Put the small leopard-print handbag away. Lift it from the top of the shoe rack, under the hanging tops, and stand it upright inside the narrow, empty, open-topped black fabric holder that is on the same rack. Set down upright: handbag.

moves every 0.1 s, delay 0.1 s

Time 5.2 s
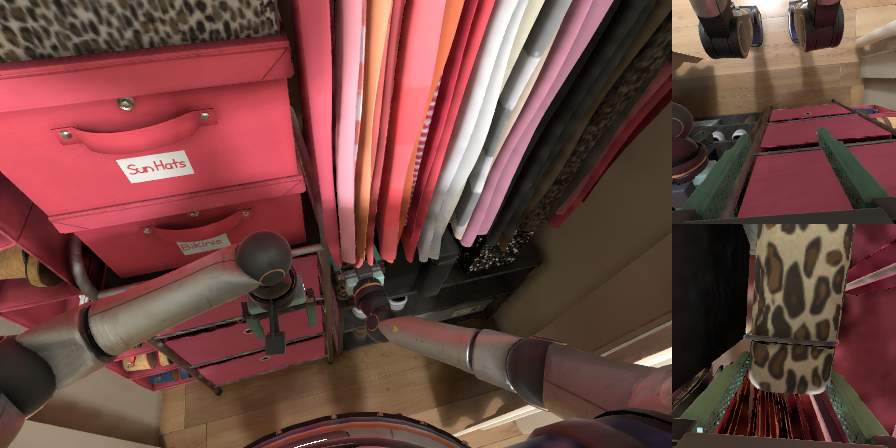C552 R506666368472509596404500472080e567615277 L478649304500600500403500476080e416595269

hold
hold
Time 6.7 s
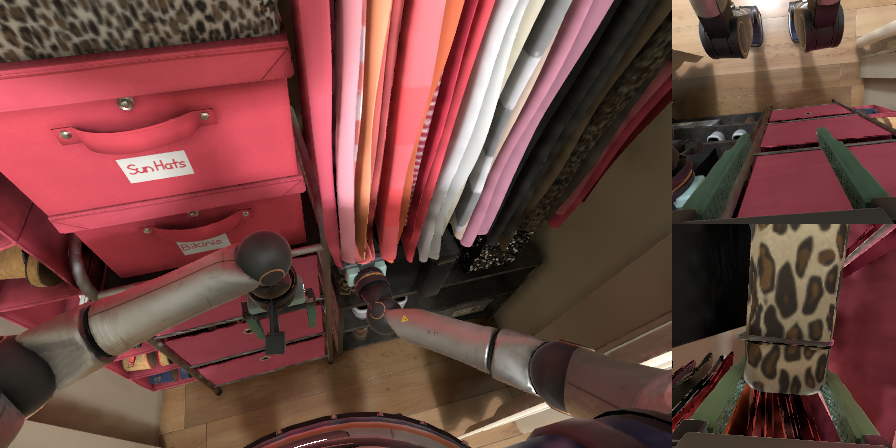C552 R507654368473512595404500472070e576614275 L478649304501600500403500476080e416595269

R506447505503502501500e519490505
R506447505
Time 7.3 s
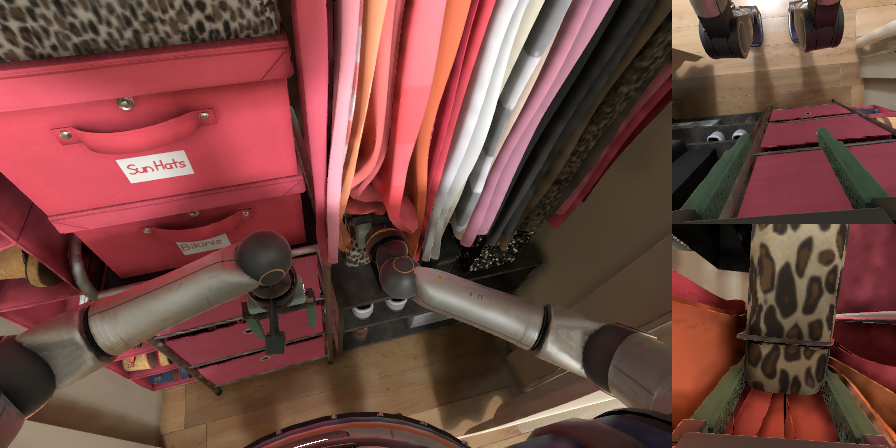C552 R512621370475512596403500475070e589607279 L478649304500600500403500476080e416595269

R517456508502501500500e516483510
R528469510e522481503
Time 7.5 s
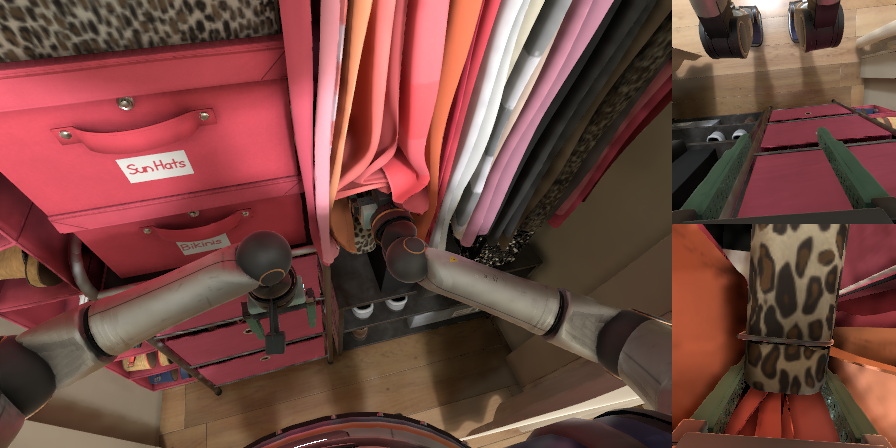C552 R513610372476511596403500476070e591603282 L478649304500600500403500476080e416595269

R535485511502501501500e525482496
R538496511502501501500e525483492
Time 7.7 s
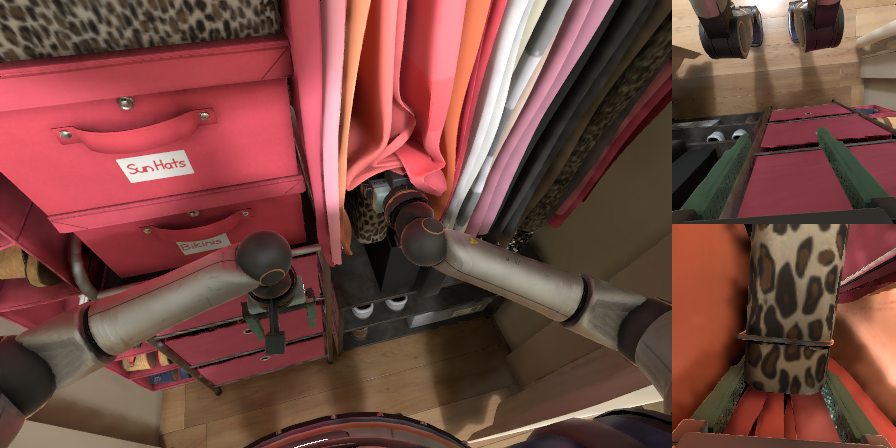C552 R519603374476511596403500476070e597598283 L478649304500600500403500476080e416594269

R539503511e524484490
R537504511e520485490
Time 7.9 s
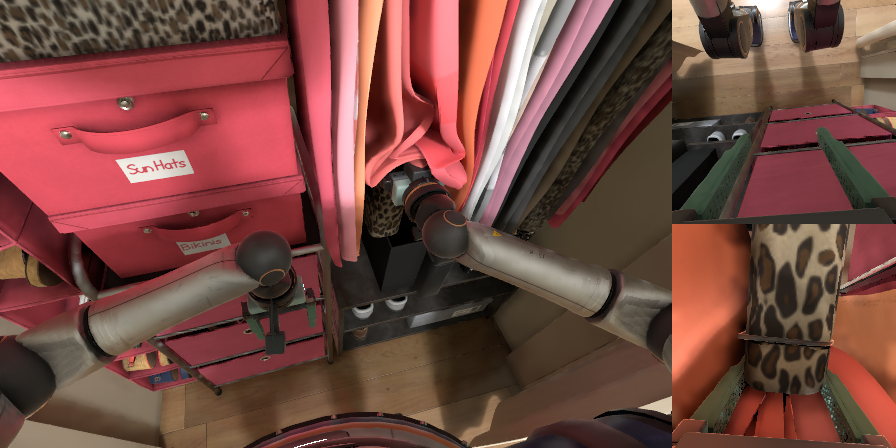C552 R525602376476511597403500476070e602595282 L478649304501600500403500476080e416595269

R530503508
R522502506501501500500
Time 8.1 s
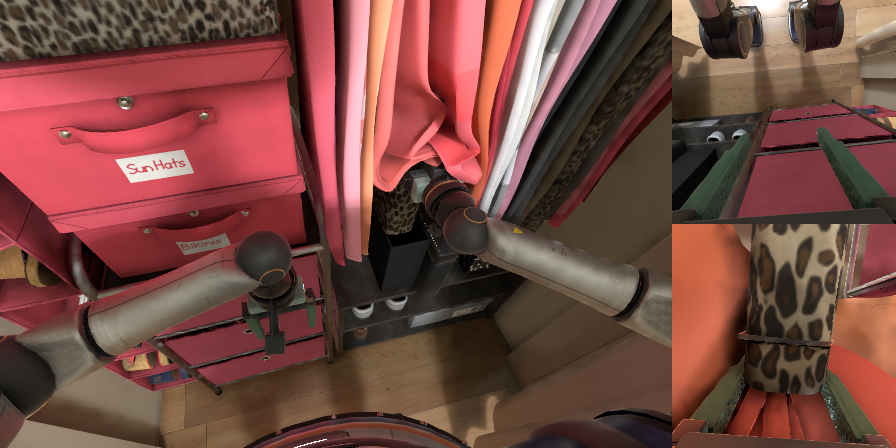C552 R535603379476510597403500476070e607591279 L478649304500600500403500476080e416594269

R512500503
hold
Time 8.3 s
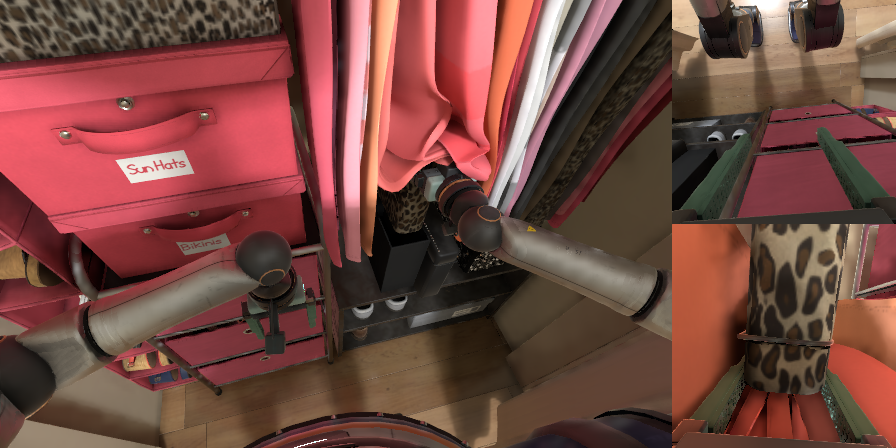C552 R540604380477510597403500477070e609589278 L478649304500600500403500476080e416595269

hold
hold
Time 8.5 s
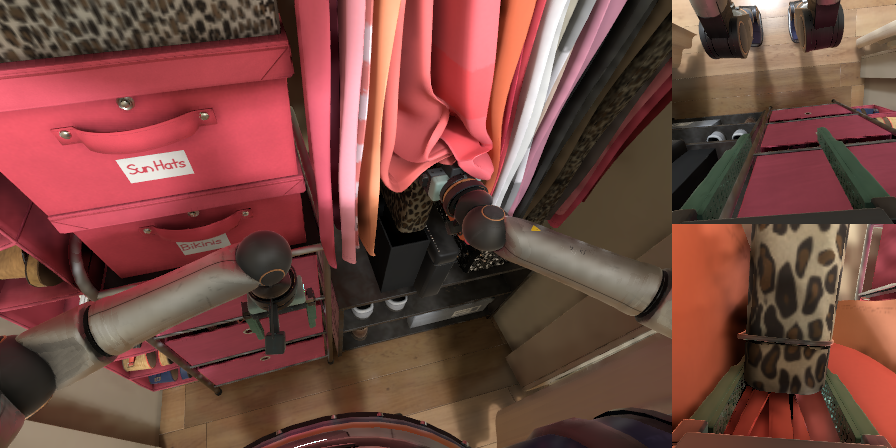C552 R542604380477510597403500477070e610589278 L478649304500600500403500476080e416595269

R500499500
hold
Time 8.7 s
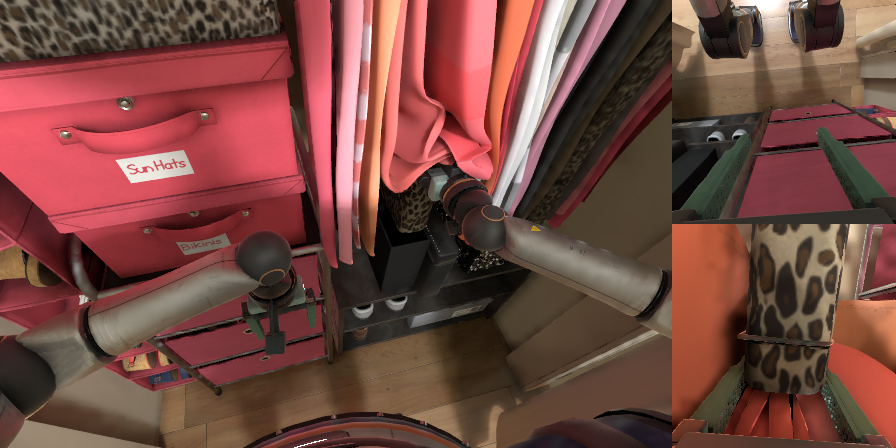C552 R541604380477510597403500477070e610589278 L478649304500600500403500476080e416595269

hold
hold
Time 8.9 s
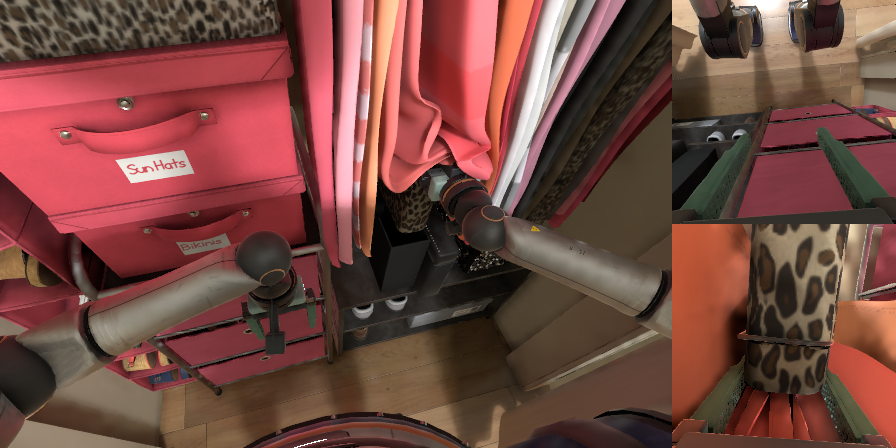C552 R541604380477510597403500477070e610589278 L478649304500600500403500476080e416595269

hold
R500498500502500501500
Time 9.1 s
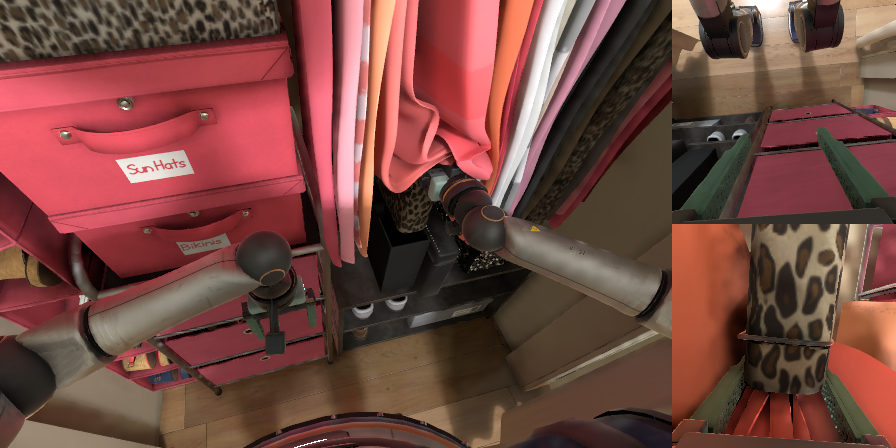C552 R542604380477510597403500477070e610589278 L478649304500600500403500476080e416595269

hold
hold
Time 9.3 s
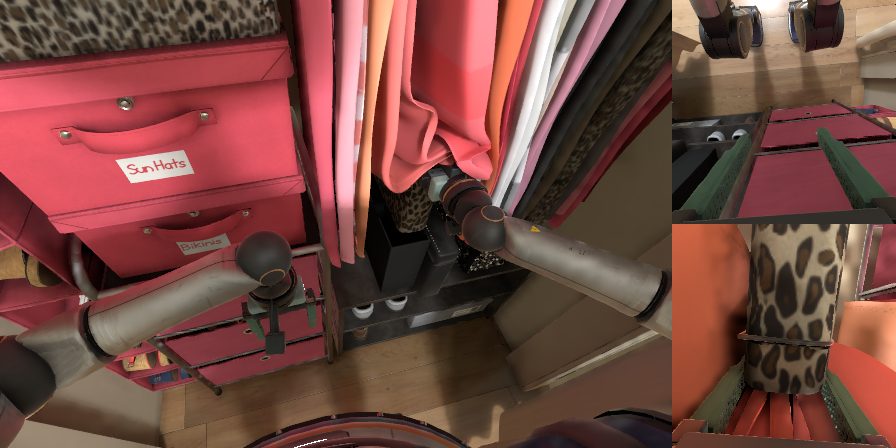C552 R542604380477509597403500477070e610589277 L478649304500600500403500476080e416595269

hold
hold
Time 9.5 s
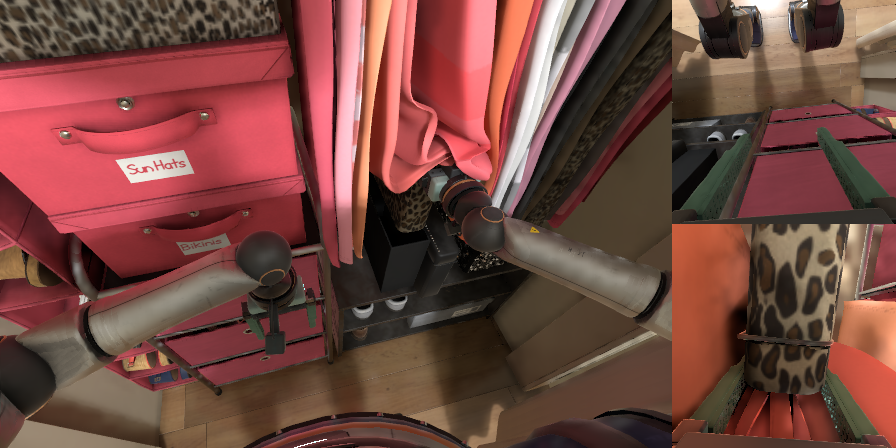C552 R542604380477509597403500477070e610589277 L478649304500600500403500476080e416595269

hold
hold
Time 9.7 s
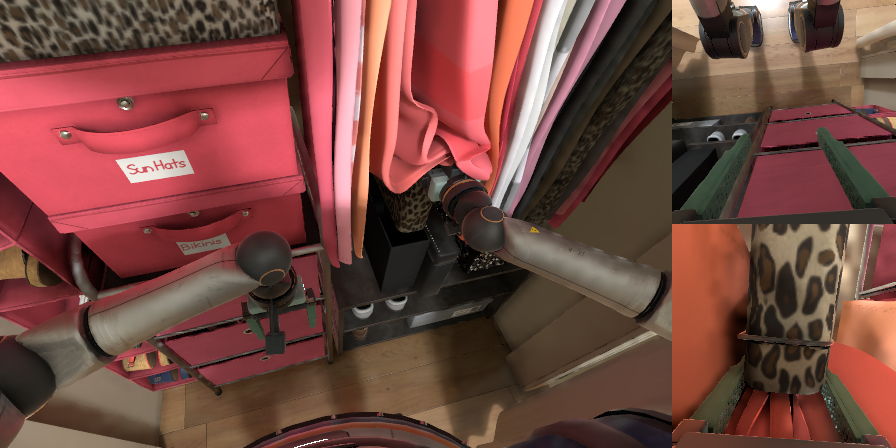C552 R542604380477509597403500477070e610589277 L478649304500600500403500476080e416595269

hold
hold
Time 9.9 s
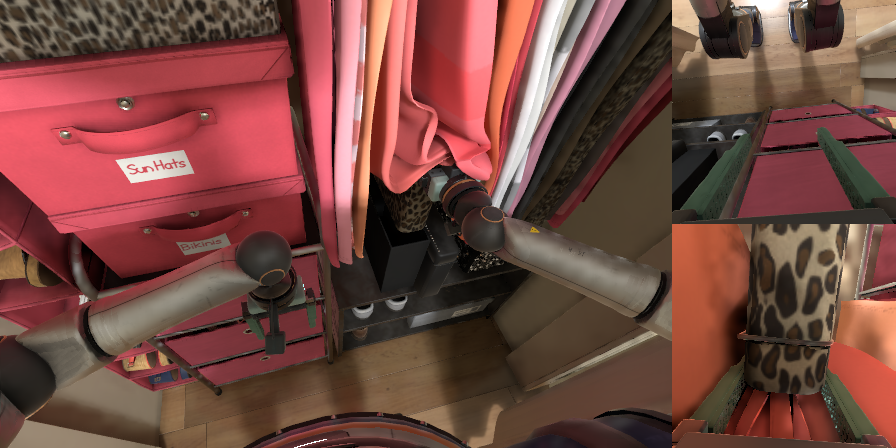C552 R542604380477509597403500477070e610589277 L478649304500600500403500476080e416595269

hold
hold
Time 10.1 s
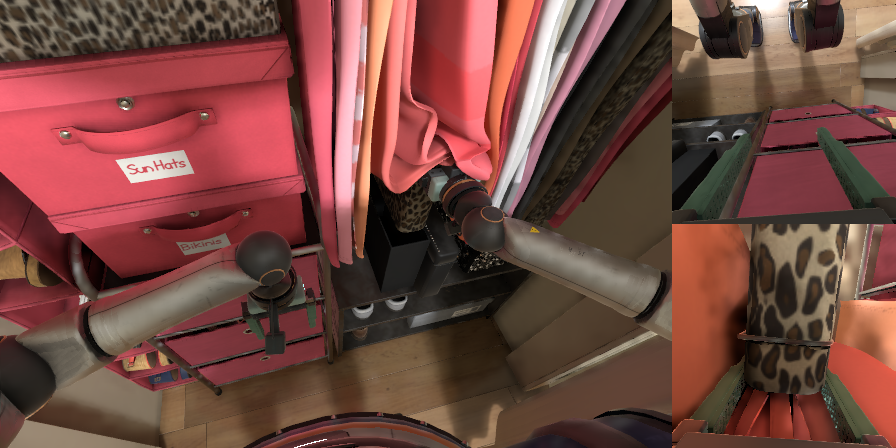C552 R542604380477509597403500477070e610589277 L478649304500600500403500476080e416595269

hold
hold
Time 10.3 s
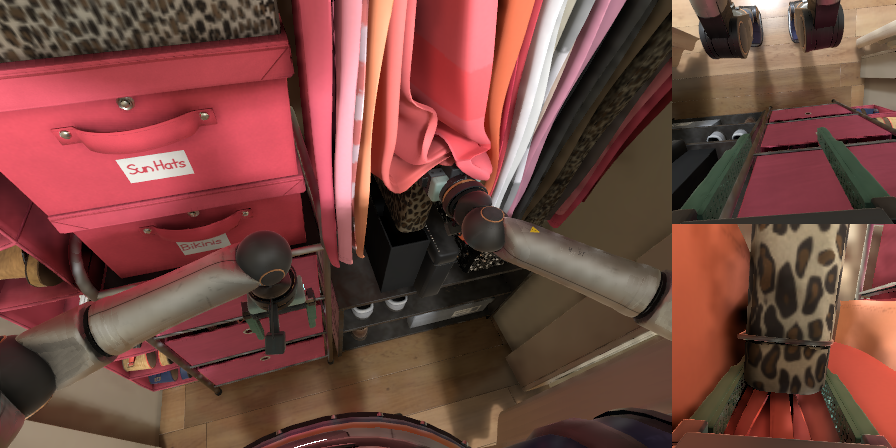C552 R542604380477509597403500477070e610589277 L478649304500600500403500476080e416595269

hold
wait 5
R496506501
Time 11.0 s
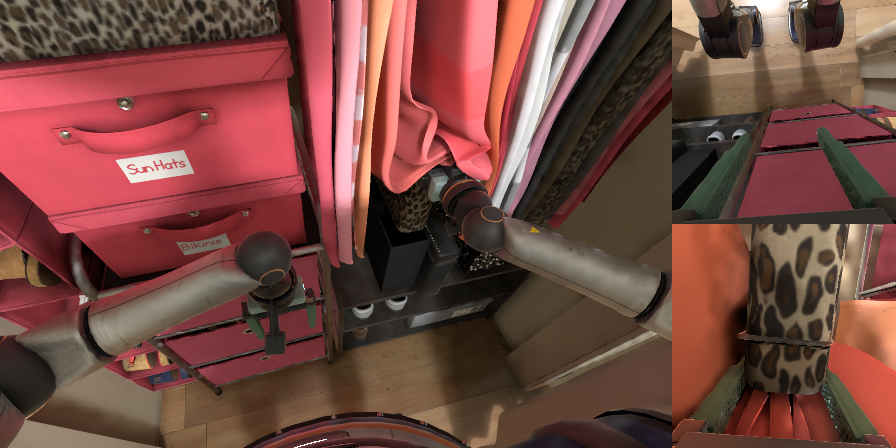C552 R542604380477509597403500477070e610589277 L478649304500600500403500476080e416595269

R493513501
R494519500
